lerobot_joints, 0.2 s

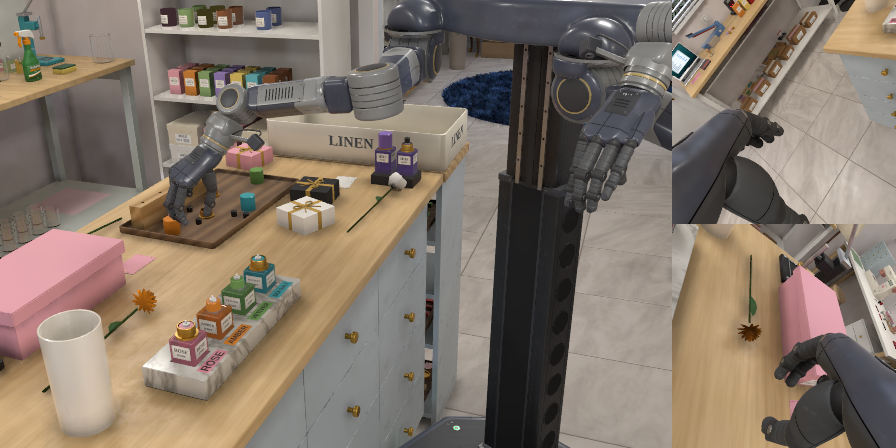R joints -27 89 99 90 -54 -60 -78, 574 -344 153, 2 -14 -99, 100 -1 2, 41, tips 15 19 125, 24 74 125, 6 75 125, -10 40 66, -21 39 59. L joints 92 79 -42 113 87 -102 13, 356 401 349, 0 0 -100, -100 0 0, 96, tips 15 12 123, 21 -106 124, 4 -106 125, -13 -107 122, -28 -104 102. Torso joints 687. Base. Camera 1259 902 737, -59 -70 -40, -75 66 -3
{"right_j1.pos": -26.8, "right_j2.pos": 89.5, "right_j3.pos": 99.5, "right_j4.pos": 90.2, "right_j5.pos": -53.9, "right_j6.pos": -59.9, "right_j7.pos": -78.2, "right_grip.pos": 42, "right_thumb_x.pos": 15.0, "right_thumb_y.pos": 18.7, "right_thumb_z.pos": 124.6, "right_index_x.pos": 23.9, "right_index_y.pos": 74.0, "right_index_z.pos": 124.9, "right_middle_x.pos": 5.8, "right_middle_y.pos": 74.6, "right_middle_z.pos": 125.5, "right_ring_x.pos": -9.9, "right_ring_y.pos": 40.0, "right_ring_z.pos": 65.8, "right_little_x.pos": -21.3, "right_little_y.pos": 38.7, "right_little_z.pos": 59.4, "left_j1.pos": 92.2, "left_j2.pos": 79.2, "left_j3.pos": -42.2, "left_j4.pos": 112.5, "left_j5.pos": 87.3, "left_j6.pos": -102.5, "left_j7.pos": 13.3, "left_grip.pos": 100, "left_thumb_x.pos": 15.1, "left_thumb_y.pos": 12.0, "left_thumb_z.pos": 123.1, "left_index_x.pos": 21.1, "left_index_y.pos": -105.7, "left_index_z.pos": 124.2, "left_middle_x.pos": 4.0, "left_middle_y.pos": -106.2, "left_middle_z.pos": 125.3, "left_ring_x.pos": -12.5, "left_ring_y.pos": -106.9, "left_ring_z.pos": 121.5, "left_little_x.pos": -28.1, "left_little_y.pos": -104.4, "left_little_z.pos": 102.2, "t1.pos": 686.8, "forward.pos": 0.0, "left.pos": 0.0, "turn_left.pos": 0.0}

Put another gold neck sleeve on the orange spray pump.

{"right_j1.pos": -20.6, "right_j2.pos": 89.6, "right_j3.pos": 100.0, "right_j4.pos": 94.1, "right_j5.pos": -52.5, "right_j6.pos": -61.8, "right_j7.pos": -79.0, "right_grip.pos": 43, "right_thumb_x.pos": 14.7, "right_thumb_y.pos": 18.4, "right_thumb_z.pos": 124.6, "right_index_x.pos": 23.9, "right_index_y.pos": 74.1, "right_index_z.pos": 124.9, "right_middle_x.pos": 5.8, "right_middle_y.pos": 74.7, "right_middle_z.pos": 125.4, "right_ring_x.pos": -9.9, "right_ring_y.pos": 39.8, "right_ring_z.pos": 65.8, "right_little_x.pos": -21.0, "right_little_y.pos": 38.7, "right_little_z.pos": 59.1, "left_j1.pos": 92.3, "left_j2.pos": 79.0, "left_j3.pos": -42.3, "left_j4.pos": 112.6, "left_j5.pos": 87.2, "left_j6.pos": -102.4, "left_j7.pos": 13.2, "left_grip.pos": 100, "left_thumb_x.pos": 15.1, "left_thumb_y.pos": 12.0, "left_thumb_z.pos": 123.1, "left_index_x.pos": 21.1, "left_index_y.pos": -105.7, "left_index_z.pos": 124.2, "left_middle_x.pos": 4.0, "left_middle_y.pos": -106.2, "left_middle_z.pos": 125.3, "left_ring_x.pos": -12.5, "left_ring_y.pos": -106.9, "left_ring_z.pos": 121.5, "left_little_x.pos": -28.1, "left_little_y.pos": -104.4, "left_little_z.pos": 102.2, "t1.pos": 687.9, "forward.pos": 0.0, "left.pos": 0.0, "turn_left.pos": 0.0}
